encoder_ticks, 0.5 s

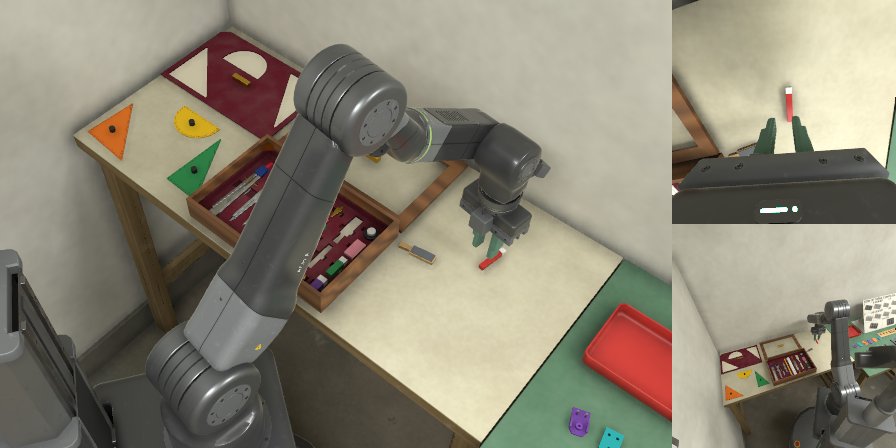R joints -27 44 80 0 57 2, 564 188 49, -1 -1 -100, 44 -90 0, 22. Torso joints 370. Base. Camera 109 -518 1148, 16 59 -79, 97 -25 0
1736,2549,2955,2046,2693,2066,22,370,0,0,2048

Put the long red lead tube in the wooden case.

1748,2583,2920,2046,2695,2059,22,370,0,0,2048
